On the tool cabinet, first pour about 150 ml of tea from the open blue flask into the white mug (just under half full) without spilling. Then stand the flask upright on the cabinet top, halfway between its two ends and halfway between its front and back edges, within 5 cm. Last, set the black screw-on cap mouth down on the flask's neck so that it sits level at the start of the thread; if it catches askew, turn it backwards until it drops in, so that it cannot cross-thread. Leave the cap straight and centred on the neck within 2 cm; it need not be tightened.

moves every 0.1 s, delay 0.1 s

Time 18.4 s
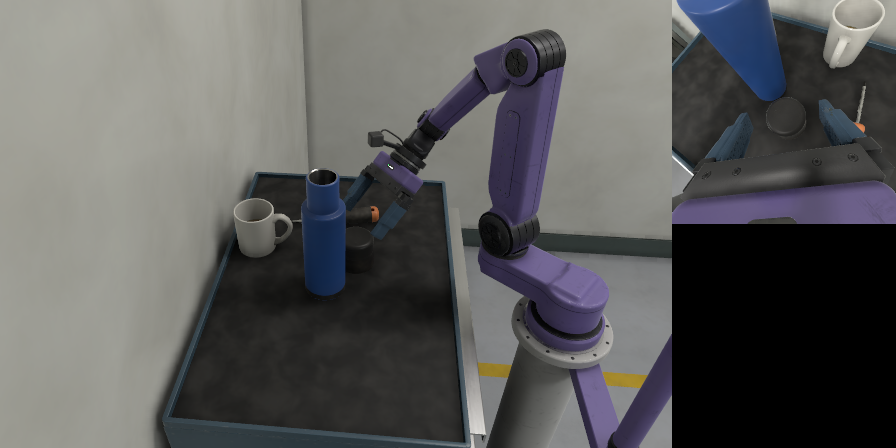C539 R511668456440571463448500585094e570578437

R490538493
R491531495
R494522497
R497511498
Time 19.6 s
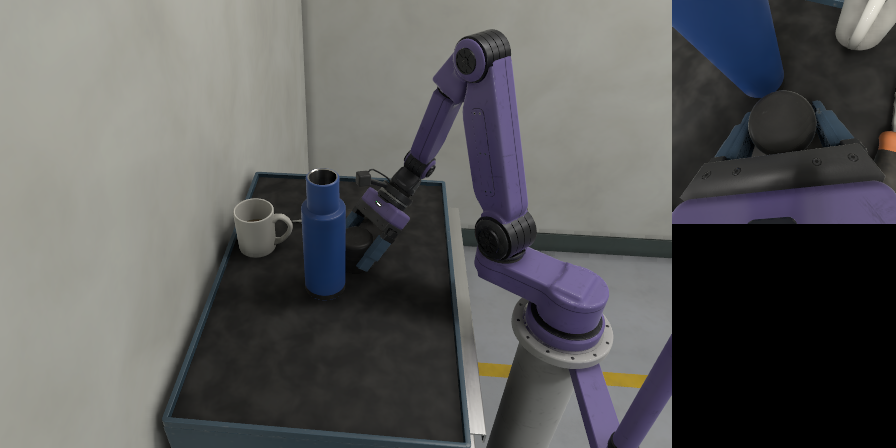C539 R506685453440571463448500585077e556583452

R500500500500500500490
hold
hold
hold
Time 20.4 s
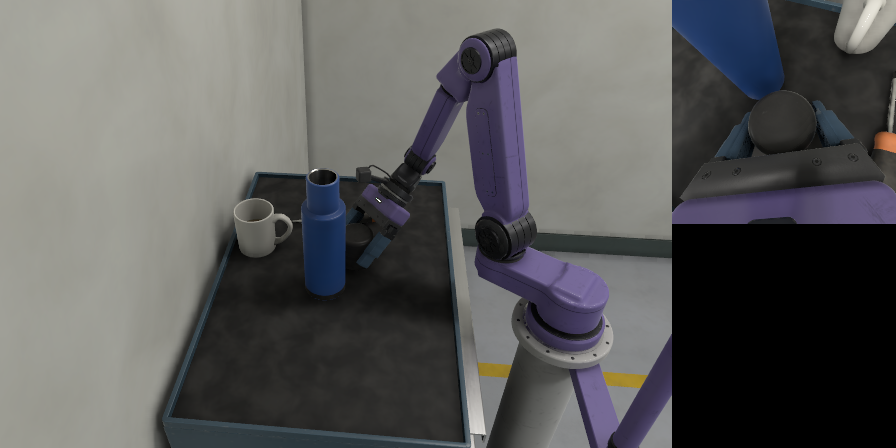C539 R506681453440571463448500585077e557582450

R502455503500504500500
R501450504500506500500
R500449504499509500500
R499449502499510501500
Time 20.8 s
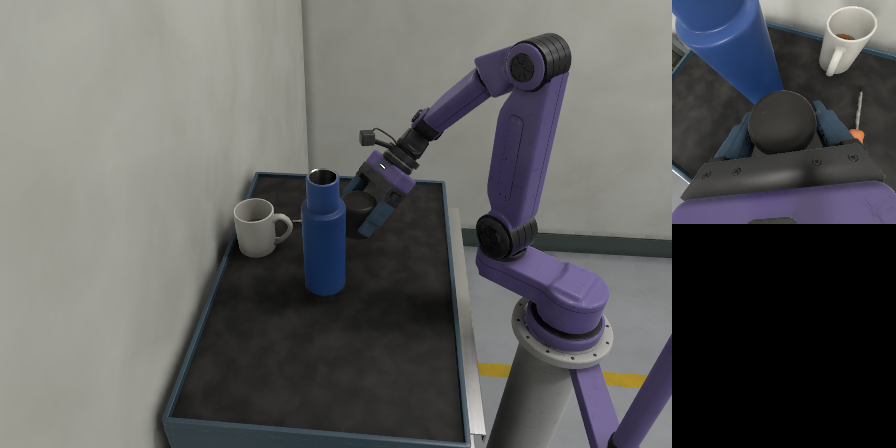C539 R507661455437571468455500589077e570577432

R498449500500511501500
R496449499500511500500
R495449497500511500500
R493449495499511500500
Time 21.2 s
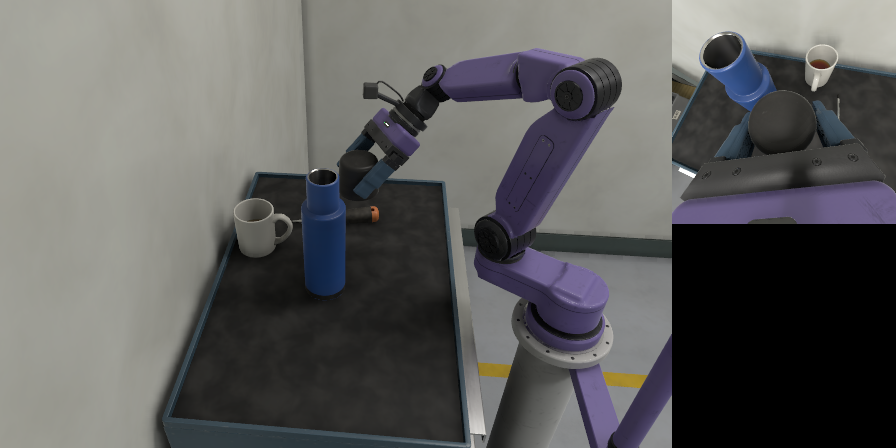C539 R506639455433571479470500595077e581579415

R491451492499511501500
R484460483500511501500
R477470474500510500500
R475484471500508500500
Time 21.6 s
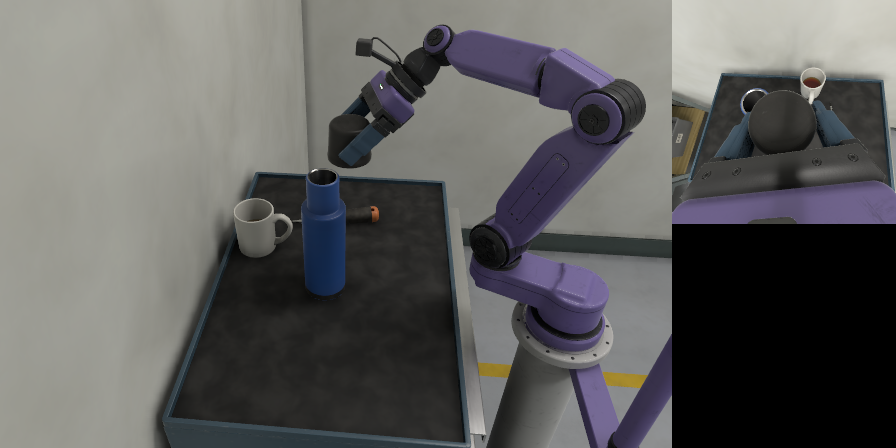C539 R501619449430571491487500599077e585582404

R477497472500505501500
R482506478500503501500
R488510485
R494507492
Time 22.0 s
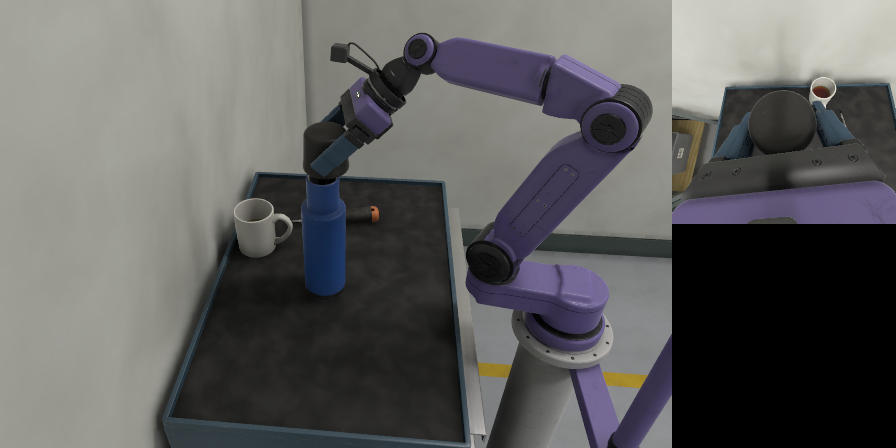C539 R491619438429571496494500600077e586582400

hold
hold
hold
R500502500
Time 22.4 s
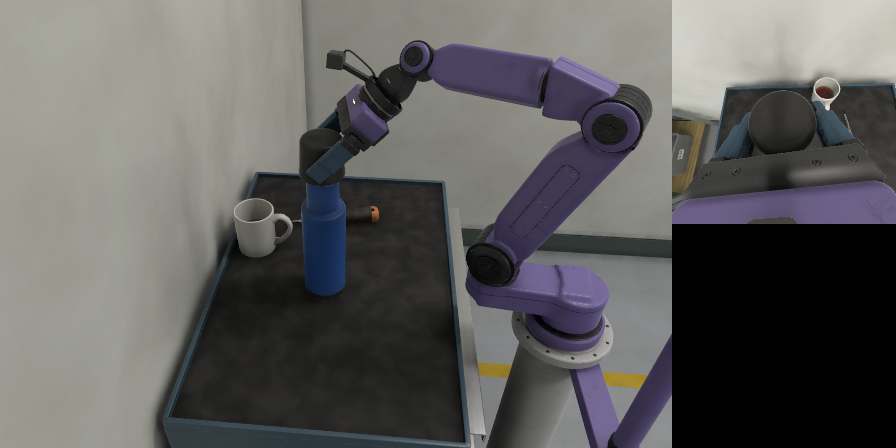C539 R490620437429571496494500600077e585582400

R500504500
R501507500
R501508501
R500506501
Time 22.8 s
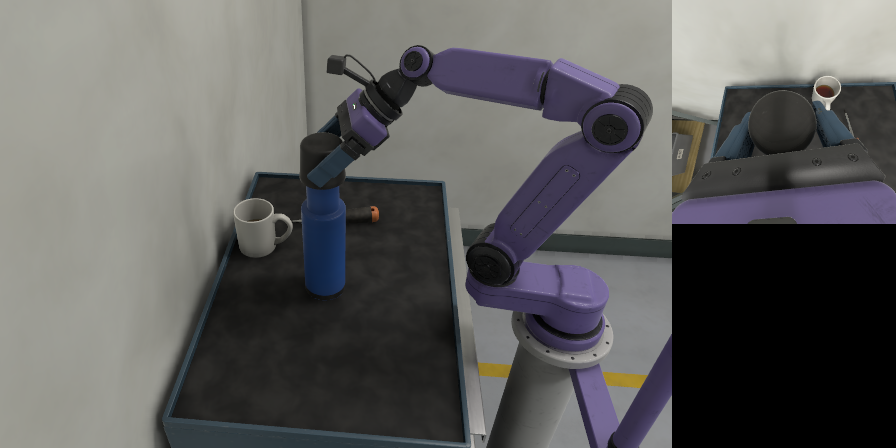C539 R491622437429571496494500600077e586582400

hold
hold
hold
R500506500
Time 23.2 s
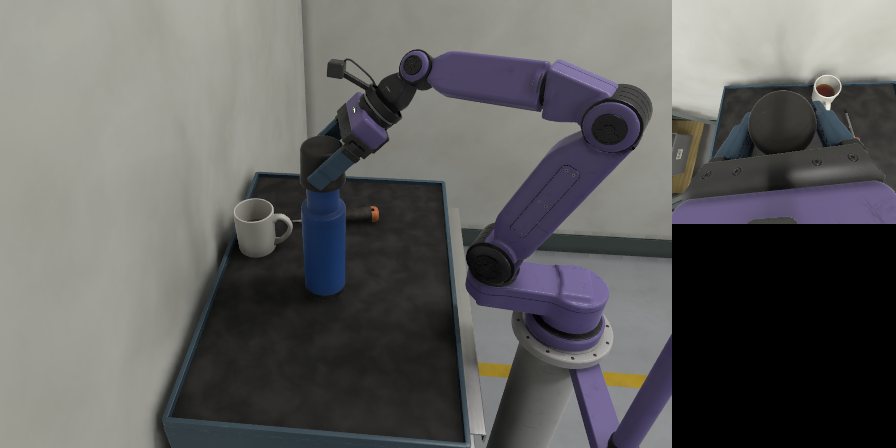C539 R491623437429571496494500600077e586582400

R500513500
R500517500e502500505
R500516500
R500515500
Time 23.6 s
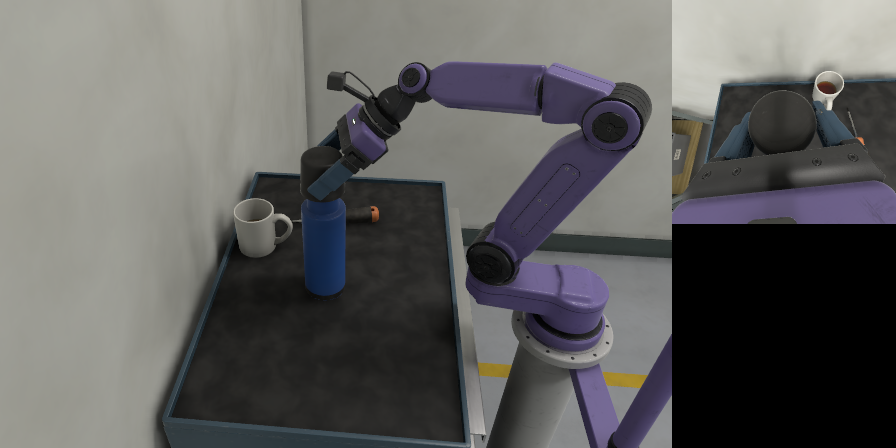C539 R491629437429571496494500600077e586582401

R501513500
R500509500
R500507500
hold
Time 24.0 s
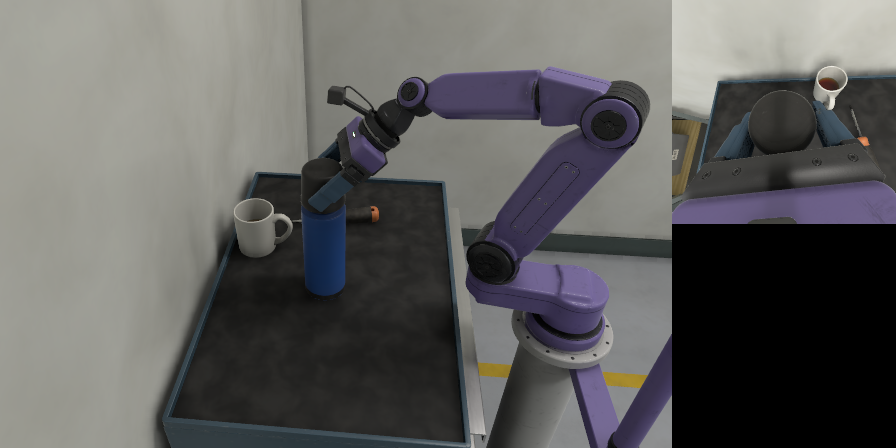C539 R491634437429571496494500600077e586582402

hold
hold
R500501500500500500517
hold
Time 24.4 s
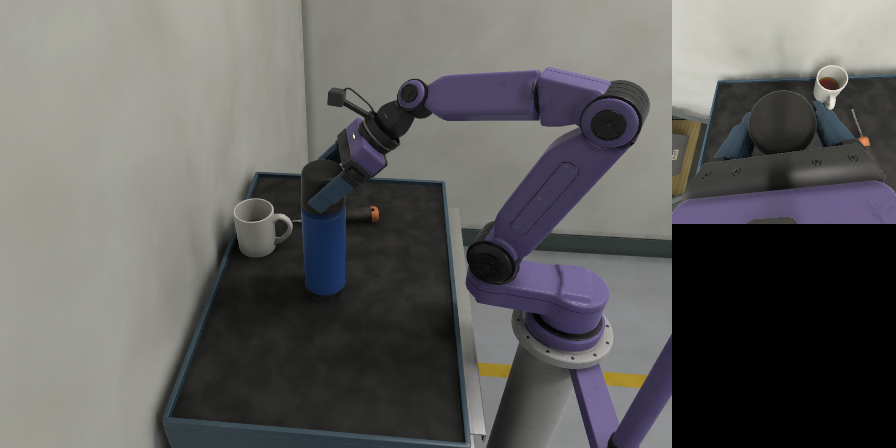C539 R491634437429570496494500600077e586582402

hold
hold
hold
hold
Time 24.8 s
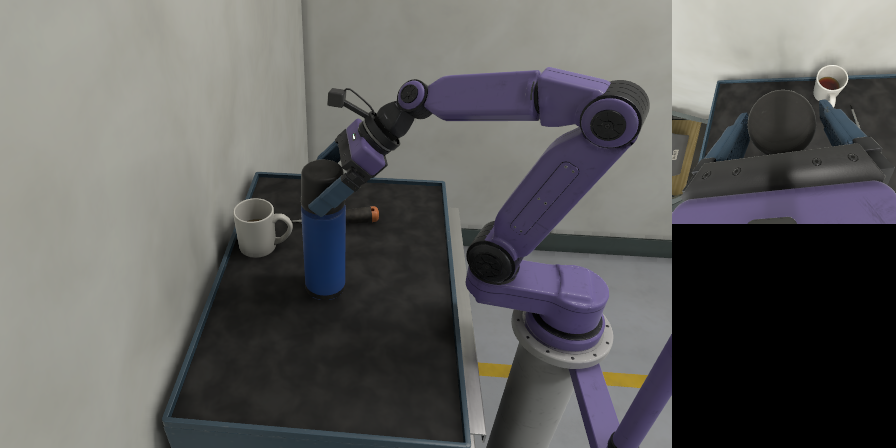C539 R491635437429570496494500600094e586582402

R504497501
R512492501
R521486502
R529482503
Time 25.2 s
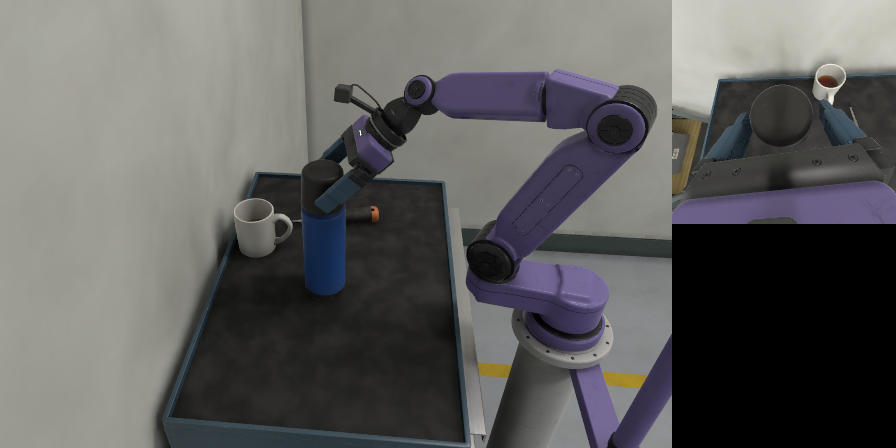C539 R494632437429570495494500600094e588583401

R534479503
R535478503
R531480502
R524485502
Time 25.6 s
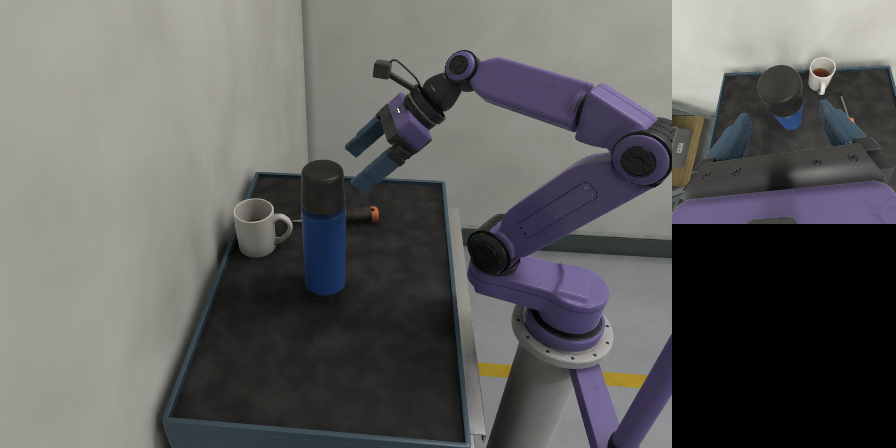C539 R509623438429570496494500600094e595589392

R514491501
R506496500
hold
hold
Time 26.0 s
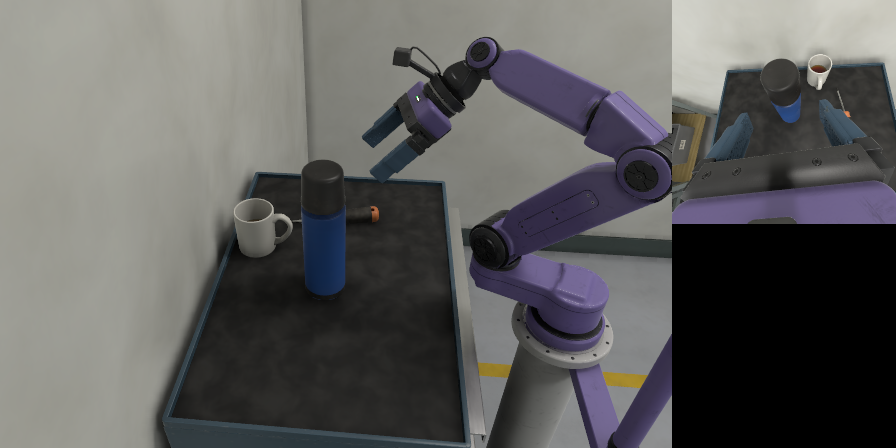C539 R514619438429570496494500600094e596592389

hold
hold
hold
hold
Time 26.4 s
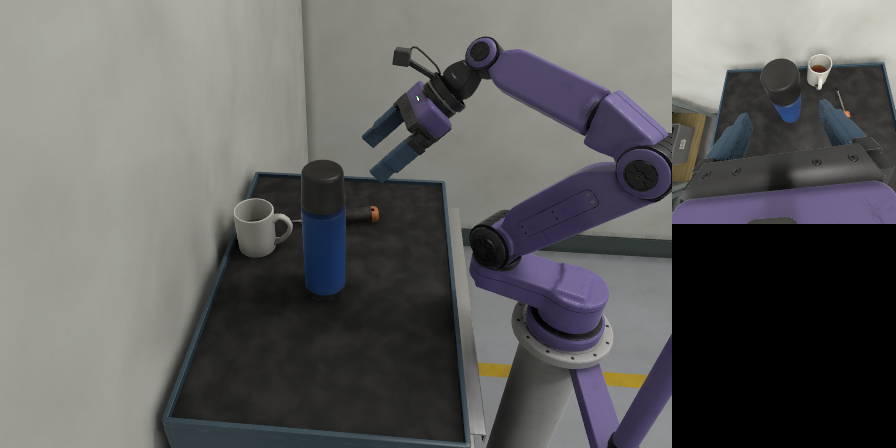C539 R514619438429570496494500600094e596592389

hold
hold
hold
hold
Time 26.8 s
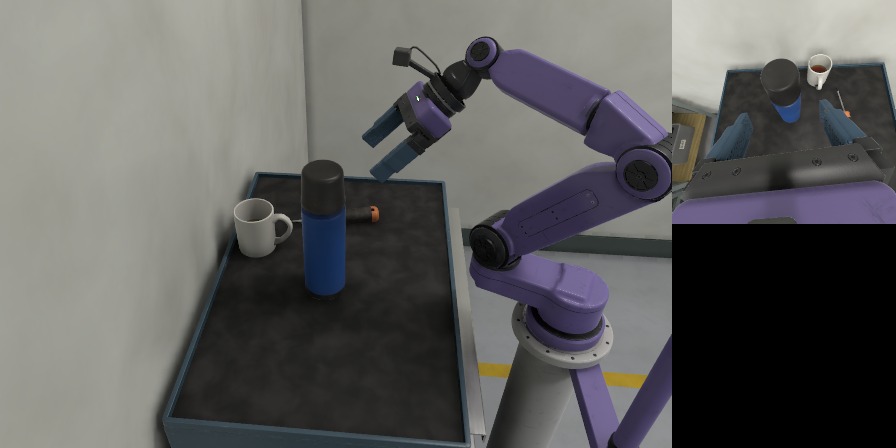C539 R514619438429570496494500600094e596592389

hold
hold
hold
hold
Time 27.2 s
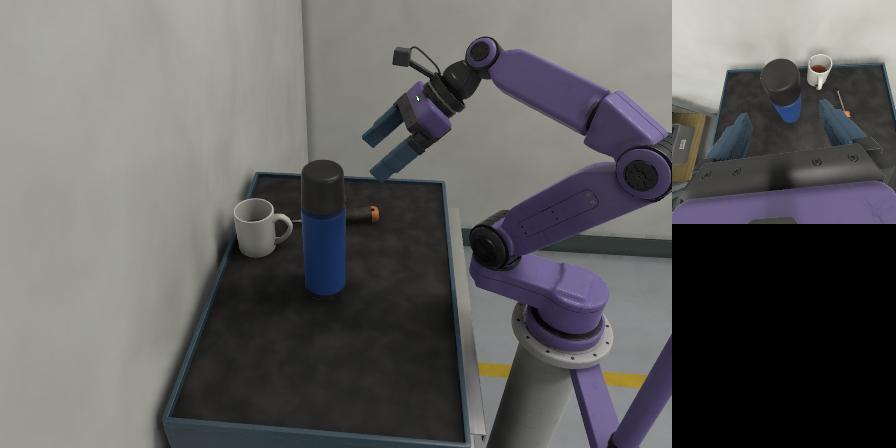C539 R514619438429570496494500600094e596592389

hold
hold
hold
hold
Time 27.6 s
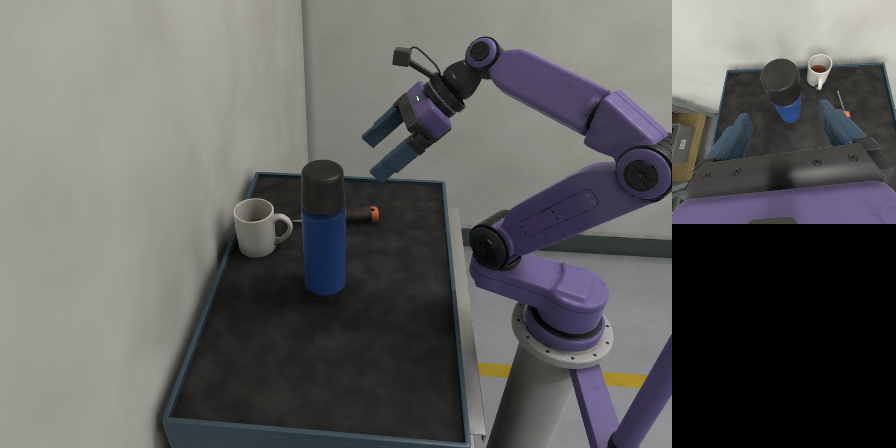C539 R514619438429570496494500600094e596592389

done
